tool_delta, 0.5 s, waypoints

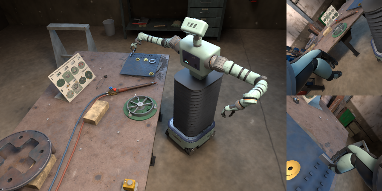R -190 1265 2168, 0 100 0, -98 0 21, 3, tips 13 32 104, 18 47 105, 4 48 104. L 491 1118 999, 0 100 0, 98 -1 -21, 19, tips 13 -24 104, 18 -56 106, 3 -55 105. Base. Camera 1361, -4 67 74, 100 7 0

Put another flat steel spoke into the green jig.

R679490488501503491497t502515494i499489495m500495498 L500500500500500500501t500501500i500500500m500500500 B500500500
